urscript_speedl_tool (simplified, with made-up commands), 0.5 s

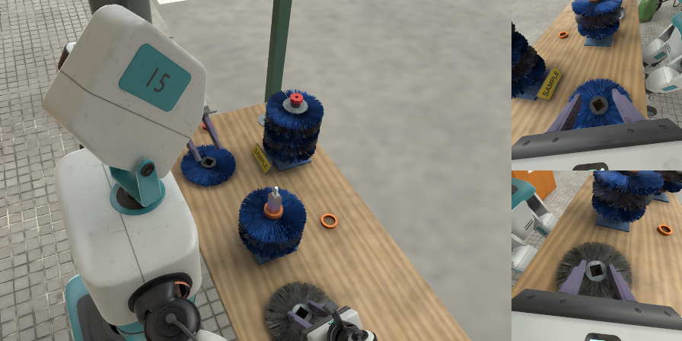R 178 1042 451, -35 71 61, 87 0 50, 51. L -104 1003 977, 47 71 -53, -75 0 -67, 75. Base. Camera 1078, 4 74 67, 100 -6 0

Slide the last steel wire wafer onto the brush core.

right: speedl(in_tool([0.148, 0.005, -0.115, -0.08, 0.00, 0.08]), a=5)
right: rq_move(173)
left: speedl(in_tool([0.000, 0.000, 0.000, 0.00, 0.00, 0.00]), a=5)
left: rq_move(106)
set_base([0.000, 0.000, 0.000])
